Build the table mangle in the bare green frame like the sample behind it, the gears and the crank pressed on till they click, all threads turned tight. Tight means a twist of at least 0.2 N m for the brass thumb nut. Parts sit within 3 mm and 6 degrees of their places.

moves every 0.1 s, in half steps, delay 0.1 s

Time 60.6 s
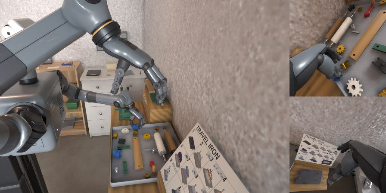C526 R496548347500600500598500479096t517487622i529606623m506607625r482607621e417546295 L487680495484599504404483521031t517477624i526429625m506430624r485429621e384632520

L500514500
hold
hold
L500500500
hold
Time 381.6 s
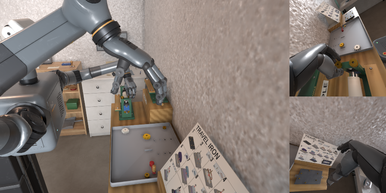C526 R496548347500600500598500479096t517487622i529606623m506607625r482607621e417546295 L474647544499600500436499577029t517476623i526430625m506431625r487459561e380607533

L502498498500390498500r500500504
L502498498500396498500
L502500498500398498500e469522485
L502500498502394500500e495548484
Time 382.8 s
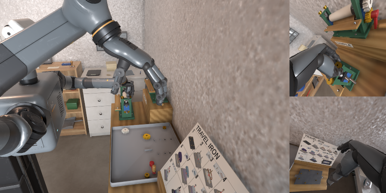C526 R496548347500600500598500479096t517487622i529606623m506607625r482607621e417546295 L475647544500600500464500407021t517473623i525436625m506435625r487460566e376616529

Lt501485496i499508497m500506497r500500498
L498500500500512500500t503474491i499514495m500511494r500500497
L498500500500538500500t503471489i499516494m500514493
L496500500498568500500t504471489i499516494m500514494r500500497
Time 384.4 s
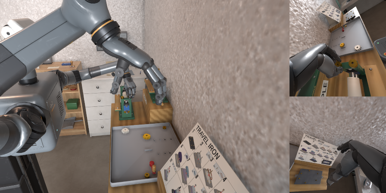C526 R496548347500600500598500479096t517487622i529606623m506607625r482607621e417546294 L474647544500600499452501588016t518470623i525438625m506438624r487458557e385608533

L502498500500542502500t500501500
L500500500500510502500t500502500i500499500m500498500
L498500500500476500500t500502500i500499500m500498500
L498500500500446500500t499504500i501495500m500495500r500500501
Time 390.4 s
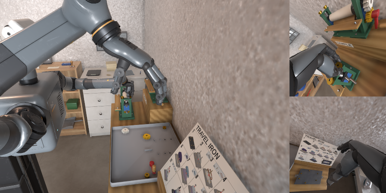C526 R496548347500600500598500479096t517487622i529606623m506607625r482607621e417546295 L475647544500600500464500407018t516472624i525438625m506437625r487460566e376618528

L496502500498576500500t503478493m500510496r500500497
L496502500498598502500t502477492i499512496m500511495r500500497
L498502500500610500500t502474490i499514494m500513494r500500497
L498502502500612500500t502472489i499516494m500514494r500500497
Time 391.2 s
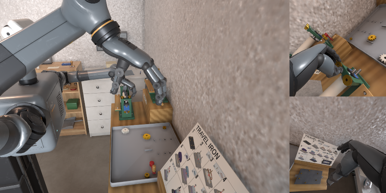C526 R496548347500600500598500479096t517487622i529606623m506607625r482607621e417546295 L474647543499600500401499513016t518470623i525438624m506438624r487460559e364608530

L500502502498614500500
L500502502498616500500r500499499
L502502502500608500500t501484495i499509497m500508497
L502500502500588500500t500499500i500501500m500501500r500500501
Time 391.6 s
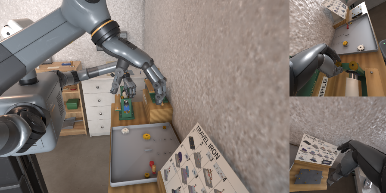C526 R496548347500600500598500479096t517487622i529606623m506607625r482607621e417546295 L474647544500600499442500581016t518469623i525438624m506438624r487459557e382608532

L500500500500560502500t500501500i500499500m500499500r500501501
L500500500500530502500t499501500i500499500m500498500
L500502500500496502500t499501500i500498500m500498500
L500500500500464500500t500502500i500498500m500497500
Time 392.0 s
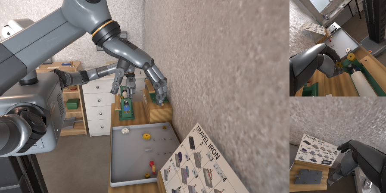C526 R496548347500600500598500479096t517487622i529606623m506607625r482607621e417546295 L474647543500600499485501599020t518472624i525436625m506437624r487459558e396608532

L498500500500434500500t500504500i500495500m500495500r500501503
L498500500502406500500t500504500r500501506
L498500500502390500500t499502500
L500498498500386500500i500499500r500500505
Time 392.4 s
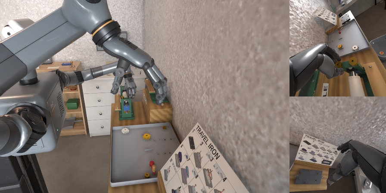C526 R496548347500600500598500479096t517487622i529606623m506607625r482607621e417546295 L474648544499600500443500582028t518476624i525431625m506432624r487460560e383608532

L500498498500388498500r500500504
L502498496500394498500e431490487
L502498496500398498500
L504498494500398498500t504499500e483538483
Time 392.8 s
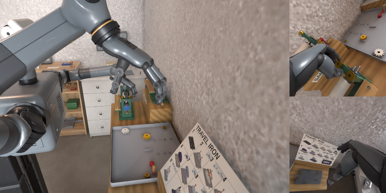C526 R496548347500600500598500479096t517487622i529606623m506607625r482607621e417546295 L474647544499600500401499514030t513477624i526430625m506431625r487460566e364606531

L502500496502396500500e509556484
L502500500502390500500
L504500502502388500500t500497500i500503500m500502500
L504500502502404500500t500495500i499505500m500505500
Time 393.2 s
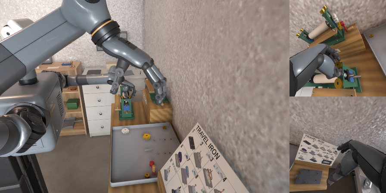C526 R496548347500600500598500479096t517487622i529606623m506607625r482607621e417546295 L474647543499600499419499441029t517476624i526430625m506431625r487460566e365613528

L502498500502424500500i499505500
L500498500502456500500t500495500i499506500m500505500
L500498500502484500500t500501500i499506500m500505500
Li499506500m500500499
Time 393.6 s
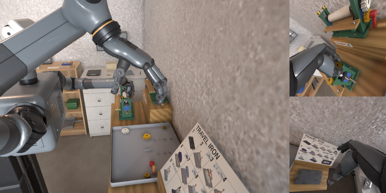C526 R496548347500600500598500479096t517487622i529606623m506607625r482607621e417546295 L475647543500600500462500407021t517473624i525435625m506435625r487460566e376618528

Lt501489497i500505498m500504498r500500499
L498500498500504502500t502475492i499510496m500509496r500500497
L498500498500524502500t504463484i499516493m500516493
L498500500498552500500t504466486r500500497
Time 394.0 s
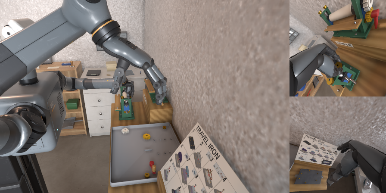C526 R496548347500600500598500479096t517487622i529606623m506607625r482607621e417546295 L475647544500600500463500407018t517471623i525437625m506437624r487460565e376618528

L496500500498582500500t503471488i499515494m500514494r500500497
L496500502498602500500t504469487i499516493m500515493r500500497
L498500502500610500500t504466484i498519492m500517492r500500497
L498500502500610498500t505461481i498522491m500519491r500500497
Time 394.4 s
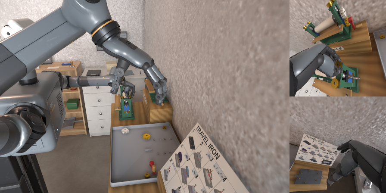C526 R496548347500600500598500479096t517487622i529606623m506607625r482607621e417546295 L474647543499600499420498440016t517469623i525437624m506437624r487460561e365614528

L498500502498608498500i498521491
L500500502498606500500r500499498
L500500502498606500500
L500500502498612500500
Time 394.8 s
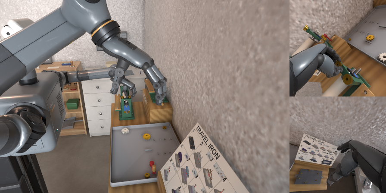C526 R496548347500600500598500479096t517487622i529606623m506607625r482607621e417546295 L474647543499600500401499516015t518469623i525438624m506438624r487460558e365608530

L502500502498616500500r500499499
L502500502498616500500t504464482i498521492m500518491
L502500500498604500500t501481494i499510497m500509497
L502498500500584500500t500501500i500500499m500500501r500501501
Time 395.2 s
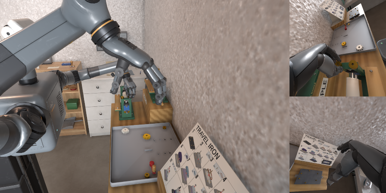C526 R496548347500600500598500479096t517487622i529606623m506607625r482607621e417546295 L474647544500600499446500584015t518469623i525437624m506438624r487458557e383608533

L502498500500554500500i500499500m500499500
L500500498500524502500t499501500i500499500m500498500
L500500498500490502500t499501500i500499500m500498500
L498500500500458502500t500502500i500498500m500496500
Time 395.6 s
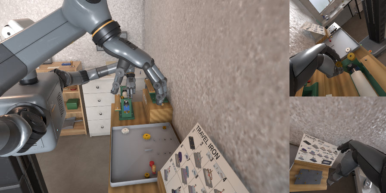C526 R496548347500600500598500479096t517487622i529606623m506607625r482607621e417546295 L474647544500600499485501599020t518472623i525435625m506436624r487459558e396608532

L498500500500426500500t499505500i501494500m500495500r500500503
L498500498502402500500r500501505
L498498498502390500500t499503500i500498500r500501506
L498498498500386500500t500501500r500500505
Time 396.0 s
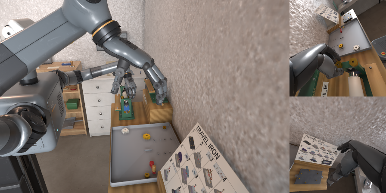C526 R496548347500600500598500479096t517487622i529606623m506607625r482607621e417546295 L474648544499600500440499580029t517476624i526430625m506431624r487460561e382608533

L500498498500388498500t500499500r500500504e416488488
L502498498500394498500
L504500498500400498500r500500501e462506488
L504500498502402500500e489542483
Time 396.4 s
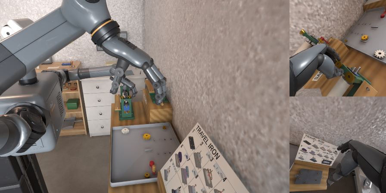C526 R496548347500600500598500479096t517487622i529606623m506607625r482607621e417546295 L474647544499600499401499510029t517476624i526431625m506431624r487460566e363605531

L502500498502398500500
L502500500502392500500
L502500500502390500500t500497500i500503500m500503500
L502498502502406500500t500495500i500505500m500505500
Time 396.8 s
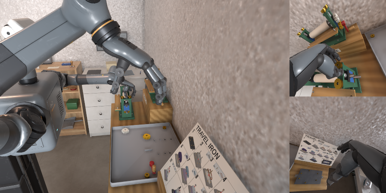C526 R496548347500600500598500479096t517487622i529606623m506607625r482607621e418546294 L474647543499600499421498439029t517476624i526431625m506431624r487460566e365612529

L502500502502428500500
L502500500502458500500t500496500i500505500m500505500
L500500500t500501500i500505500m500505500
Li500505500m500500499
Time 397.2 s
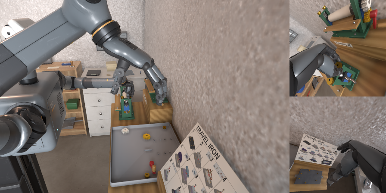C526 R496548347500600500598500479096t517487622i529606623m506607625r482607621e417546294 L475647543500600499463500407021t517473624i525435625m506435625r487460566e375616529

Lt502484496i499507498m500507497r500500499
L498500498500506502500t503467488i499514495m500513494r500500497
L498500498500528502500t505457479i498520491m500519491
L498500500500552500500t504465484i499517493m500516493r500500497
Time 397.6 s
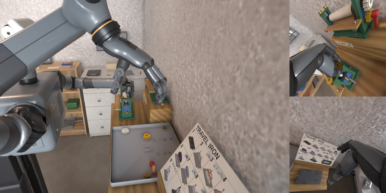C526 R496548347500600500598500479096t517487622i529606623m506607625r482607621e417546294 L475647543500600500462500407017t517471624i525437625m506437624r487460565e376616529

L498500502498570500500t504472488i499514494m500513494r500500497
L498500502498576500500t504471487i499515494m500514493r500500497
L498500502500568498500t504467485i499518493m500516493r500500497
L500500502500558498500t504464482i498520492m500518492r500500497
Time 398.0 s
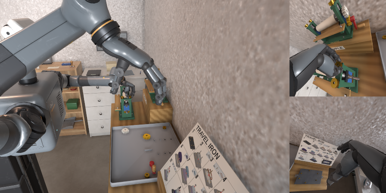C526 R496548347500600500598500479096t517487622i529606623m506607625r482607621e418546294 L474647543499600499425499434016t518469623i525437624m506437624r487460561e366613529

L500500502500554500500t504462481i498521491m500518491
L500500502500552500500r500499498
L500500502500552500500
L500500502500552500500
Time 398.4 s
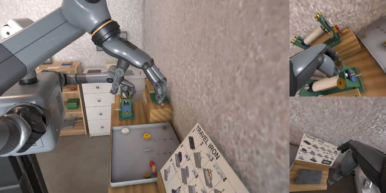C526 R496548347500600500598500479096t517487622i529606623m506607625r482607621e418546294 L474647543500600500405499470015t518469623i525438624m506438624r487460558e362610528

L500498502500554500500r500499499
L502498502498554500500
L502500502498552500500
L502498500500552500500t503462481r500499499
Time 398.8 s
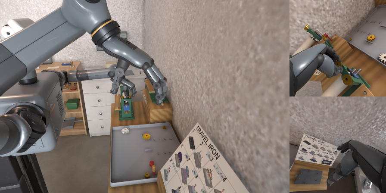C526 R496548347500600500598500479096t517487622i529606623m506607625r482607621e418546294 L474647543500600500400500509015t518469623i525438624m506438624r487458557e363607530

L502498500500552500500
L502500502500554500500
L502498502500554500500
L502498500500552502500
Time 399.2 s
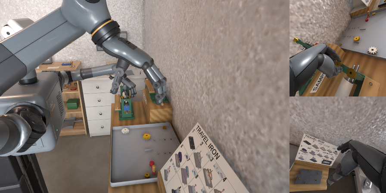C526 R496548347500600500598500479096t517487622i529606623m506607625r482607621e418546294 L474647544500600500411500547015t517469623i525438624m506438624r486457556e370607531

L502498500498552502500
L502498500498554500500
L502498500500554500500
L502498500500554500500
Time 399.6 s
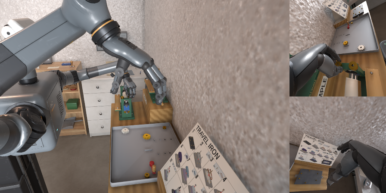C526 R496548347500600500598500479096t517487622i529606623m506607625r482607621e418546294 L474647544500600499436501577015t517469623i525438624m506438624r486457556e380608532

L502498500500554500500
L502498498500550500500t502470487i499516494m500513494
L500498498500536502500t500489497i500506498m500505498
L500498498500522502500t499500500i500499500m500499500
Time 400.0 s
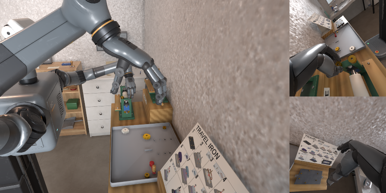C526 R496548347500600500598500479096t517487622i529606623m506607625r482607621e418546294 L474647544500600499469501595015t518469623i525437624m506438623r486457556e391608532

L498498498500514502500t499501500m500498500
L498498498500510500500t498501500i500499500m500497500
L498500498502510500500t499501499i500499500m500497500
L500500500502510500500t499505499i500495500m500495500r500501502
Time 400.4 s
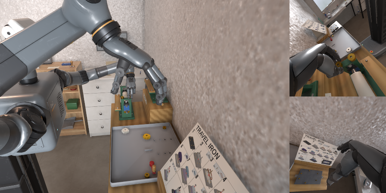C526 R496548347500600500598500479096t517487622i529606623m506607625r482607621e417546294 L474647544500600499481501598020t518472624i525435624m506436624r486457556e395608532

Lt499505500m500494501r500501505
L500500500500498500500i500497500m500497501r500501505
L500500498500474500500t499501501r500501505
L498500498500446500500r500501505
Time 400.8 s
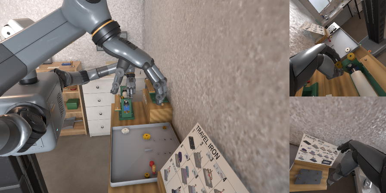C526 R496548347500600500598500479096t517487622i529606623m506607625r482607621e418546294 L474647544500600500484500599030t517477623i526431625m506430624r487459560e395608532

L498500500500418500500r500501505
L498498500500396500500e396490503
L498498500500388500500
L500498498500388500500
